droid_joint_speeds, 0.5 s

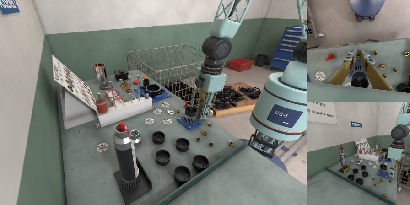R joints 38 37 130 0 13 -4, 480 -356 29, 0 0 -100, 57 82 0, 17. Torso joints 144. Base. Camera 1116 -163 508, -64 -53 -55, -63 78 -1

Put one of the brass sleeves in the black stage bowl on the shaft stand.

[0.00, -0.28, -0.08, 0.00, 0.36, 0.00, 0.94, 0.000, 0.000, 0.000, 0.000]
